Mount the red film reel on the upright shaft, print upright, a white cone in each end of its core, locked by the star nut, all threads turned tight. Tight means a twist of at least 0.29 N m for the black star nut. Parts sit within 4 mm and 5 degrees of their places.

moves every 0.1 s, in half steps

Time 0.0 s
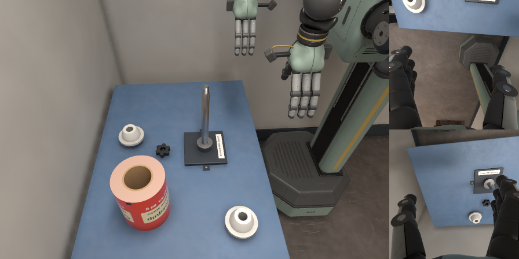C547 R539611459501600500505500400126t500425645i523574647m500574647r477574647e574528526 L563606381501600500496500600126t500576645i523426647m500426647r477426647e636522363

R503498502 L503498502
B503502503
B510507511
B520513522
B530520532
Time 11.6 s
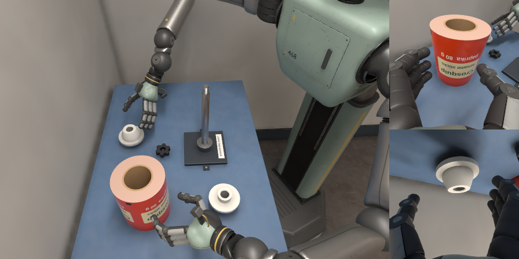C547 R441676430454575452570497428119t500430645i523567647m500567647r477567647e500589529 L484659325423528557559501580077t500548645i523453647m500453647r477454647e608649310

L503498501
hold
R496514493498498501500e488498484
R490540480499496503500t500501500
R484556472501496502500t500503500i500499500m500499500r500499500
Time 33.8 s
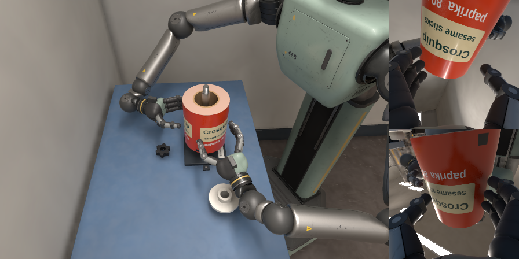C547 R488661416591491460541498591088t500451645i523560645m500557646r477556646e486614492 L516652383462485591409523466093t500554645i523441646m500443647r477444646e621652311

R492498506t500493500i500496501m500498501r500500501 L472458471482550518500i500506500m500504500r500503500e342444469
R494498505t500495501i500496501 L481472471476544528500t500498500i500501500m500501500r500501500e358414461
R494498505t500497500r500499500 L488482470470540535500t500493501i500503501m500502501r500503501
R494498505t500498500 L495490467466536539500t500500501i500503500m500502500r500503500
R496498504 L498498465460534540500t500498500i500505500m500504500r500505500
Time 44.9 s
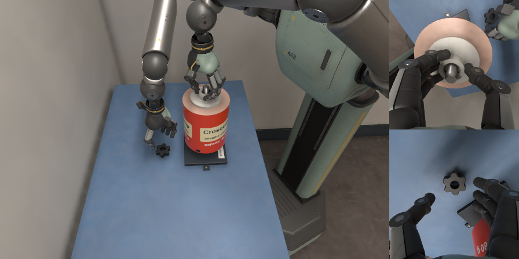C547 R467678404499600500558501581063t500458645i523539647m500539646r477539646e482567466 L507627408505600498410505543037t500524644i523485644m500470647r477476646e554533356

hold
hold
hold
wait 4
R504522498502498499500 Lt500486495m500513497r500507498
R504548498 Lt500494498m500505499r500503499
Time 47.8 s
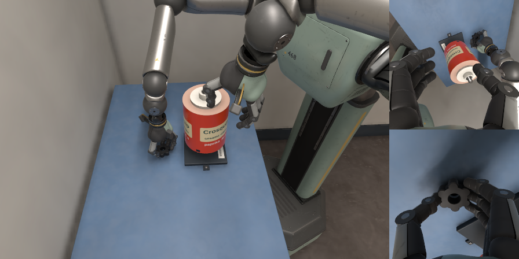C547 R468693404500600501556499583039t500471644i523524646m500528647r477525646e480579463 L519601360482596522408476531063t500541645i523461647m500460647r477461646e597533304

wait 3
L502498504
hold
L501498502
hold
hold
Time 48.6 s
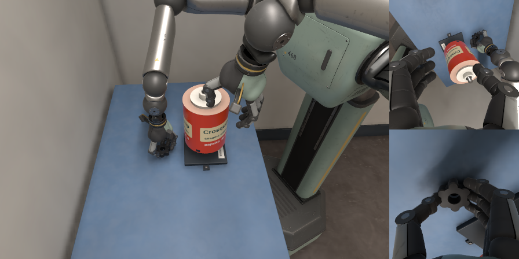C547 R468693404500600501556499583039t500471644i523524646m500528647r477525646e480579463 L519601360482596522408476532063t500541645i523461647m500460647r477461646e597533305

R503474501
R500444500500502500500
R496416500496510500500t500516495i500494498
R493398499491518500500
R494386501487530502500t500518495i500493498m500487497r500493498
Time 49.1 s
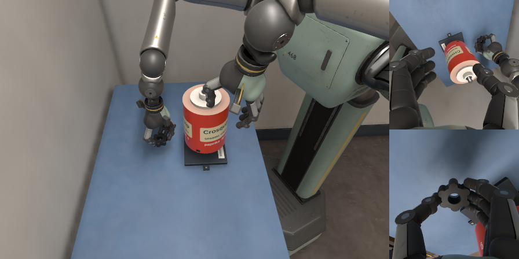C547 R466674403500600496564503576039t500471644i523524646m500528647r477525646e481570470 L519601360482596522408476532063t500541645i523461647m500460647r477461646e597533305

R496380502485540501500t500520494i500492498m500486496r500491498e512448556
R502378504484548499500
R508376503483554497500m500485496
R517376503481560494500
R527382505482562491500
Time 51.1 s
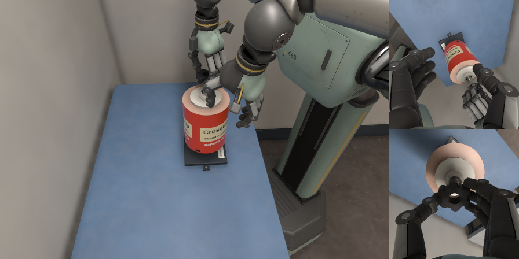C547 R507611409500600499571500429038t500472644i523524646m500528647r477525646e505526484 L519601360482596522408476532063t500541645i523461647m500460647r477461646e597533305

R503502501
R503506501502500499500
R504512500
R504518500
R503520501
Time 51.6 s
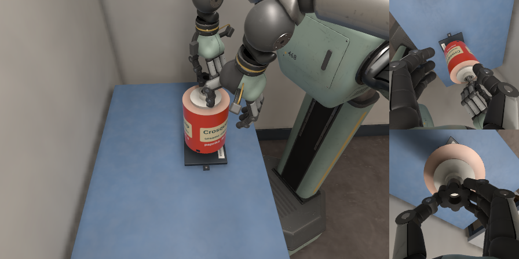C547 R508615409500600500571500429038t500472644i523524646m500528647r477525646e504527483 L519601360482596522408476532063t500541645i523461647m500460647r477461646e597533305

R501518502
R501516502
R503512501
R504506503
hold
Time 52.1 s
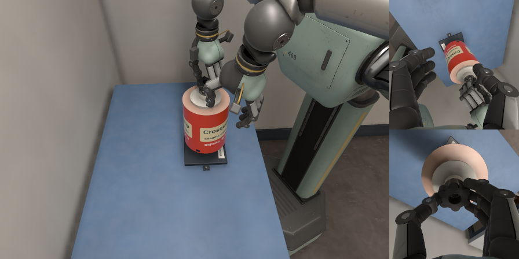C547 R508618409500600500571500429038t500472644i523524646m500528647r477525646e502529483 L519601360482596522408476532063t500541645i523461647m500460647r477461646e597533305

hold
hold
R503500501500520500500
R503500501500554500500
R502500499500580500500
R502500499500588500500
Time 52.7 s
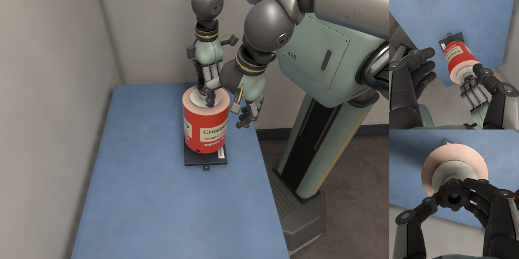C547 R508618409501600500542500409038t500472644i523523646m500528647r477524646e501531483 L519601360482596522408476532063t500541645i523461647m500460647r477461646e597533305

R502500499501588502500
R502502499501590502500
R500502500500590500500
R500500500502582499500
R500500500502552499500
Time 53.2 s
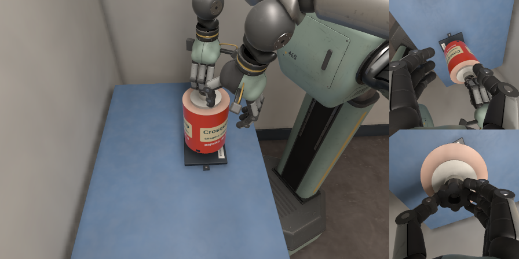C547 R508619409500600500462500407038t500472644i523523646m500528647r477524646e498534482 L519601360482596522408476532063t500541645i523461647m500460647r477461646e597533305

hold
R500500500500502500500
hold
Rt500516496i500494499m500491498r500494499e504492496
R500500496t500505499i500498500m500497500r500498500
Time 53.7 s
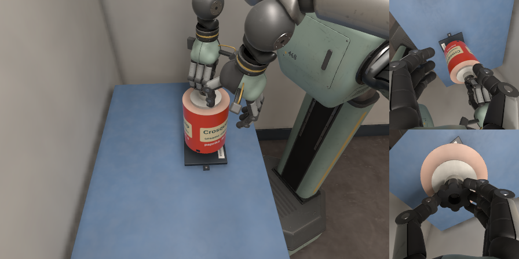C547 R508619409500600500455500411038t500472644i523523646m500528647r477524646e498534482 L519601360482596522408476532063t500541645i523461647m500460647r477461646e597533305

R498498492t500499500i500501500m500501500r500501500e510486488
R499498489e513484487
R501498484i500501500m500501500r500501500e511486486
R507498479500494500500i500501500m500501500r500501500e507490479
R517498471498490501500t500503499i500503500m500503500r500503500e503494470
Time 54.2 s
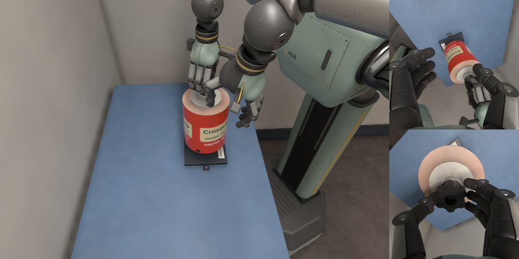C547 R508618407501600501456501410047t500464645i523524646m500528647r477525646e500530479 L519601360482596521408476532063t500541645i523461647m500460647r477461646e597533305

R521500456498488501500t500501499i500509500m500507500r500509500e503494456
R516500443498484501500t500504499i500507500m500504500r500507500
R501500439498482501500t500503499i500509501m500506500r500508500
R481500443498482501500t500501500i500509501m500507500r500509501
R463500460500484500500t500496500i500511501m500510500r500510501
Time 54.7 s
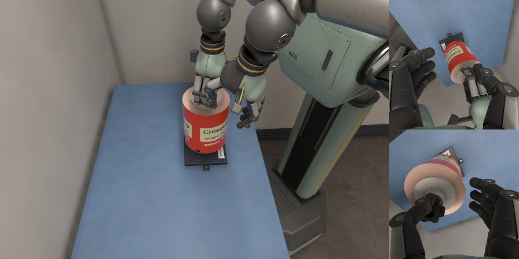C547 R510619393500600500468500405059t500460645i523535647m500536647r477535646e501529467 L519601360482596522408476531063t500541645i523461647m500460647r477461646e597533305

R455500482500484500500t500495500i500508500m500507500r500508500
R457498508498482501500t500495500
R463498529498482501500t500495500e501496524 L503498505
R477500545501484502500
R495500554501484502500t500493500
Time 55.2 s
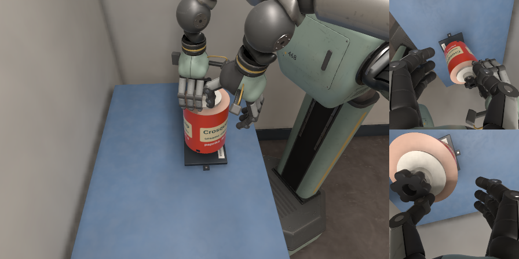C547 R499619395500600500482500402066t500458645i523543647m500542647r477543647e501529469 L519601360482596522408476532063t500541645i523461647m500460647r477461646e597533305

R517500552500484500500
R538500546500484500500t500491500
R555500531500484500500t500491500
R560498513500486500500
R558498496499486498500
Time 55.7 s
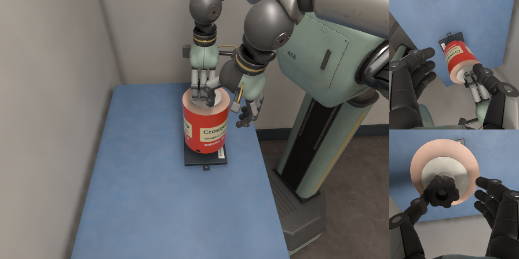C547 R507619405499600500497500400075t500450645i523543647m500542647r477543647e502529477 L519601361482596521408476532063t500541645i523461647m500460647r477461646e597533305

R551500481501484497500e508490476
R539502467502484499500t500502500
R525500456500486500500t500504500
R507500452500486500500t500506500
R487498455498484501500t500508500
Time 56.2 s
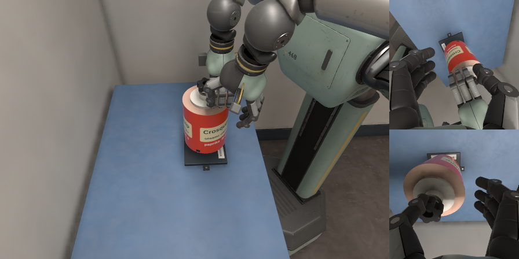C547 R517619397500600501510501400078t500446644i523543647m500542647r477543647e504527467 L519601360482596522408476532063t500541645i523461647m500460647r477461646e597533305

R462498463498482501500t500511501
R447502484500482500500t500508500
R447502510500482500500t500504500
R459500534498484501500e497498530
R477498549498484501500t500499500
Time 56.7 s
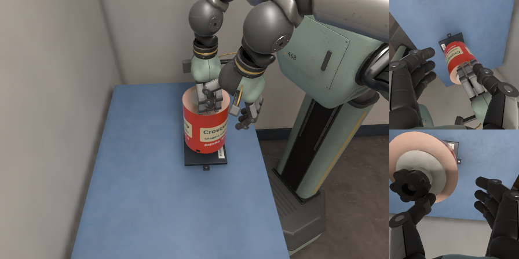C547 R506619392501600501524501403065t500459644i523543647m500542647r477543647e503527467 L519602359482596522408476531063t500541645i523461647m500460647r477461646e597533305

R495498554498484501500t500496501
R516500555500484500500t500493501
R536500549502486499500t500489501
R539500534t500491500
R522498514500500500500t500496500
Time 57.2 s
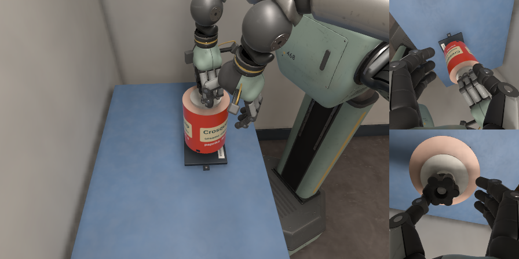C547 R508619404500600500538500408073t500452645i523543647m500542647r477543647e503527477 L519601361482596521408476532063t500541645i523461647m500460647r477461646e597533305

hold
Rt500501500
hold
R516500505500496500500t500503500
R539498512500488500500t500504500
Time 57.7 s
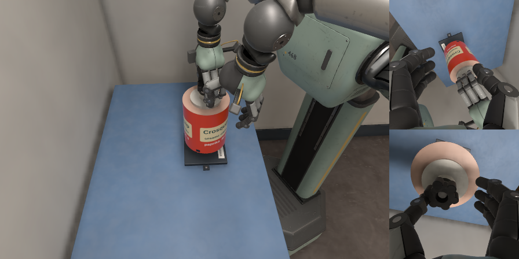C547 R509620404500600500539500408075t500450645i523543647m500542647r477543647e503527477 L519602360482596522408476532063t500541645i523461647m500460647r477461646e597533305

R555498506500486500500t500505500e509490496
R556498492500486500500t500506500e511488481
R547500472500484500500t500507500e509492464
R531500458500484500500e506496454
R507500452500484500500t500507500e505498451
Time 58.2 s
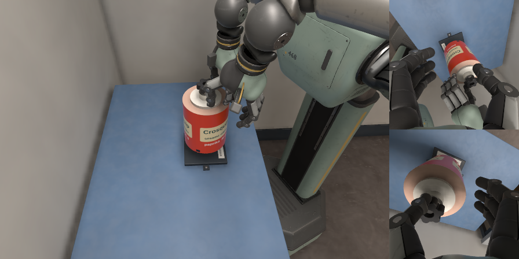C547 R521620402500600501550501414073t500452645i523543647m500542647r477543647e506524471 L519601360482596521408476532063t500541645i523461647m500460647r477461646e597533305

R487500451500484500500e503498456
R467500465499484498500
R456500484497484499500
R453500510498484501500t500499500
R459500529501484502500t500497500
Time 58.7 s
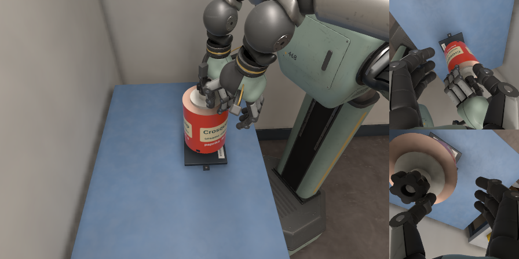C547 R513620393500600500564500423064t500461645i523543647m500542647r477543647e506525466 L519602360482596522408476531063t500541645i523461647m500460647r477461646e597533305

R473498545500484500500t500495500
R490500556500486500500t500493500
R510502562500486500500t500491500e503496547
R532502565502486499500t500491500e506494544
R547498550500488500500t500496500
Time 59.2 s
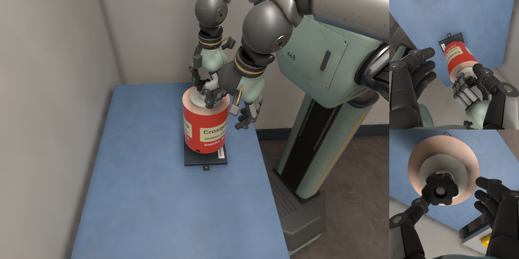C547 R511620405500600500575500434073t500451645i523543647m500542647r477543647e506524478 L519602360482596522408476532063t500541645i523461647m500460647r477461646e597533305

R552498532500488500500
R551500508502486499500t500502500
R551502490502486499500t500503500
R542500472502486499500t500505500
R530498461500484500500t500506500
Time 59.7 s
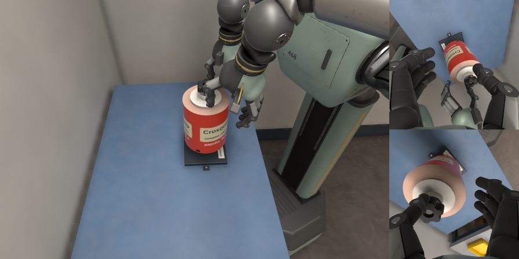C547 R523620408500600501582501443077t500448644i523543647m500542647r477543647e507523477 L519601360482596522408476532063t500541645i523461647m500460647r477461646e597533305

R510498448497482499500t500508500
R485500447497482499500t500506500e506496459
R464500464500482500500e505498475
R453500485500482500500
R453500510498484501500t500498501
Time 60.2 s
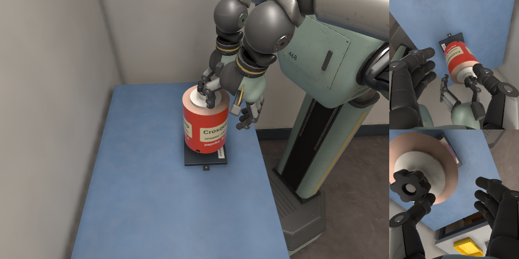C547 R519620397501600501590500457066t500459644i523543647m500542647r477543647e508522469 L519602359482596522408476531063t500541645i523461647m500460647r477461646e597533305

R459500529498486501500t500496501
R472500543500486500500t500494501
R485500552503488501500t500492500
R499502552503492501500t500493500
R509500540500494500500
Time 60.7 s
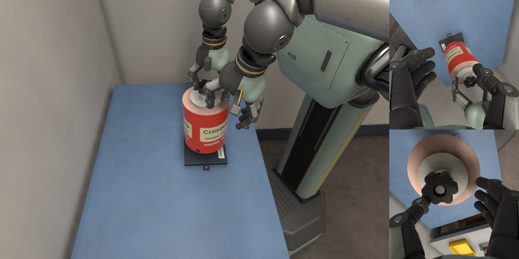C547 R512621404500600500595500469072t500453645i523543647m500542647r477543647e507523478 L519602360482596522408476531063t500541645i523461647m500460647r477461646e597533305

R509498522
Rt500502500
Rt500503500
Rt500504500
Rt500502500i500499500m500499500r500499500
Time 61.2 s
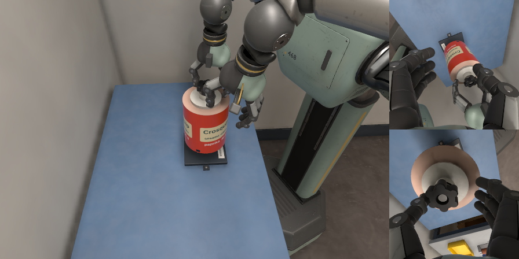C547 R512621408500600500596500471075t500450645i523543647m500542647r477543647e507524480 L519601360482596522408476532063t500541645i523461647m500460647r477461646e597533305

R501498502t500503500
R497498504t500509500i500496500m500496500r500496500
R493500504t500516499i500493499m500493499r500493499e503498501
R491500504t500520498i500491499m500491499r500491499
R493498504t500518497i500493499m500493499r500493499
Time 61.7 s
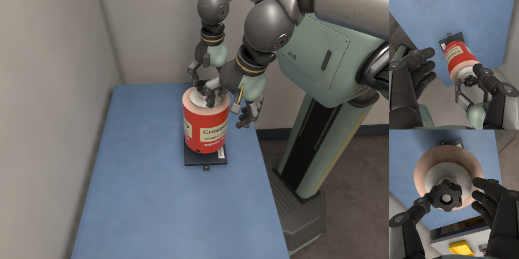C547 R511621409500600500596500471060t500459645i523536646m500536646r477537646e507523481 L519601360482596522408476532063t500541645i523461647m500460647r477461646e597533305

R495498503t500515498i500495500m500495500r500495500
R495496503t500511498i500498500m500498500r500498500
R495496503t500511498i500498500m500498500r500498500
Rt500514497i500494499m500494499r500494499
R502496499500502500500t500519495i500487498m500487498r500487498
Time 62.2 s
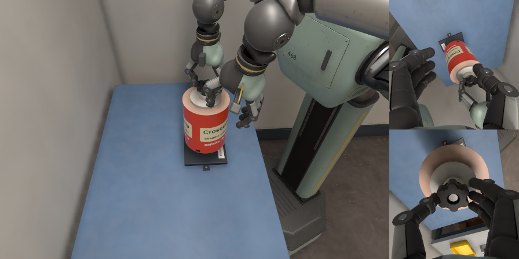C547 R508621409500600500596500471044t500469644i523531646m500531646r477531645e507524482 L519601360482596522408476532063t500541645i523461647m500460647r477461646e597533305

R504496498500526500500t500518495i500487498m500487498r500487498
R504496500501558502500t500519495i500490499m500488498r500490499
R504496500501576502500t500520494m500488498e494504496
R504496500498580501500
R504498500498580501500
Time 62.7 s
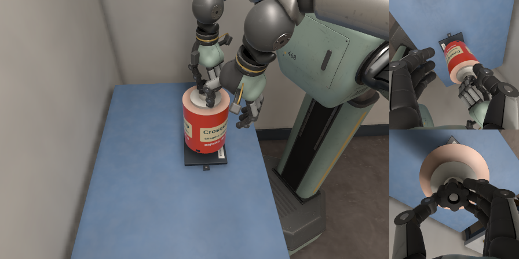C547 R508621409500600501574500433039t500471644i523523645m500527646r477524645e505525482 L519601360482596522408476532063t500541645i523461647m500460647r477461646e597533305

R504498500500580500500e494506496
R504496500500580500500
R504496500501580502500
R505498502500568500500
R504496500500550500500
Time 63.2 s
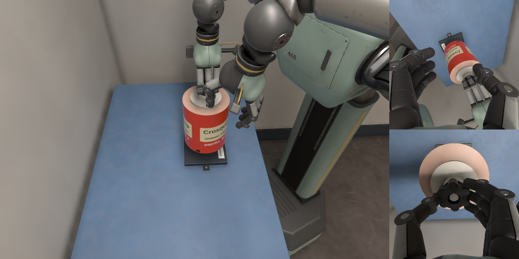C547 R508621409500600500506500400038t500471644i523523645m500527646r477524645e503528482 L519601360482596522408476532063t500541645i523461647m500460647r477461646e597533305

R504496500502540499500e499498494
R506498499502538499500
R506496499500528500500
hold
hold
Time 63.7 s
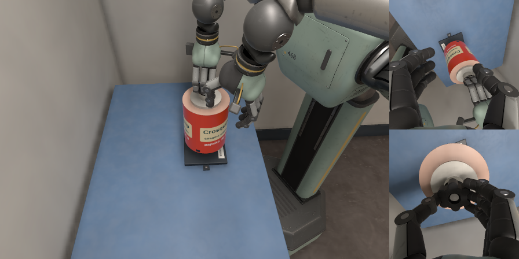C547 R508621409500600500482500402038t500471644i523523646m500527646r477524645e502528482 L519601360482596521408476532063t500541645i523461647m500460647r477461646e597533305

R504498500500500500500
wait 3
Rt500518494
Rt500509498i500497499m500494499r500497499
Rt500499500i500500501m500500501r500500501
Ri500501500m500501500r500501500
Rr500501500
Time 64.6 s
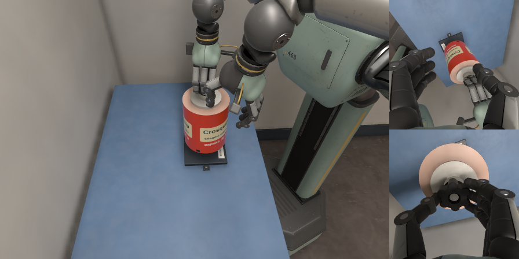C547 R508621409500600499482499402041t500470644i523524646m500528647r477525646e502528483 L519601360482596522408476532063t500541645i523461647m500460647r477461646e597533305

Rt500500499i500501500m500501500
Rt500499500i500502500m500502500r500502500
Rt500495500i500507500m500506500r500507500
Rt500492500i500513500m500509499r500512500
Rt500491500i500514500m500506499r500513500
Rt500495501i500506501m500502500r500507501
Rt500499501r500502501
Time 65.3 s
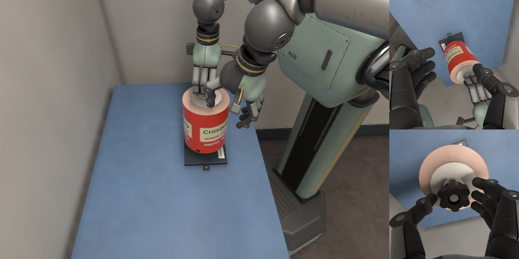C547 R508621409500600500482500402058t500461644i523538646m500537646r477538646e502528482 L519601360482596522408476532063t500541645i523461647m500460647r477461646e597533305

Rt500499501i500500501m500501501r500500501
R501490502500502500500t500497500i500502500m500504500r500502500
R503474501501504502500t500497500i500503500
R504452500
R504432500500502500500m500501500
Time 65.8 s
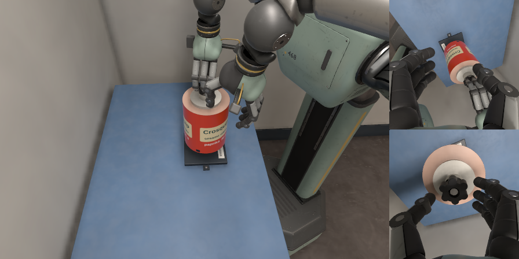C547 R508613409500600500480500402064t500459645i523540647m500540646r477540647e504526483 L519601360482596522408476532063t500541645i523461647m500460647r477461646e597533305

R503422501e533470508
R501420502e538466504
R502430499
R503450501
R501472502
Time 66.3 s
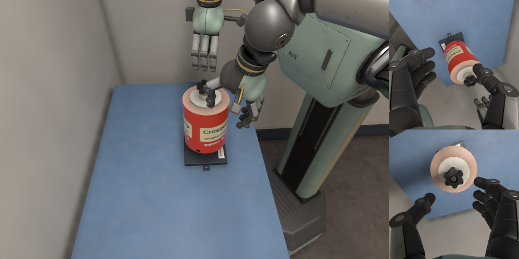C547 R509596409500600500479500402064t500458645i523540647m500540646r477540647e513519485 L519601360482596522408476532063t500541645i523461647m500460647r477461646e597533305

R501488502
hold
hold
hold
hold
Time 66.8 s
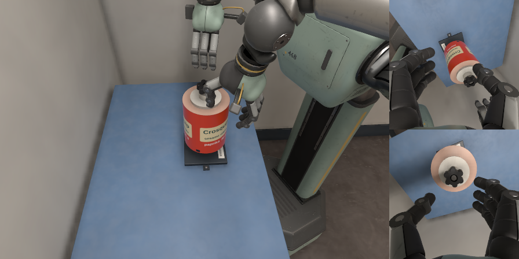C547 R508596409500600500479500402064t500458645i523540647m500540646r477540647e513519485 L519601360482596522408476532063t500541645i523461647m500460647r477461646e597533305

hold
R501500502
hold
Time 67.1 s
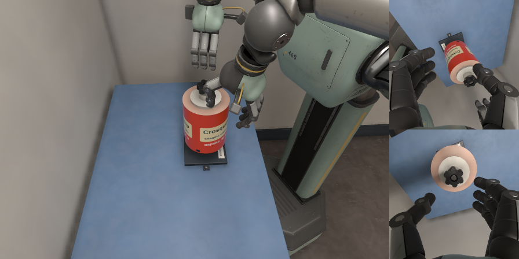C547 R508596409500600500479500402064t500458645i523540647m500540646r477540647e513519485 L519601360482596522408476532063t500541645i523461647m500460647r477461646e597533305

hold
hold
hold
hold
hold
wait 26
done
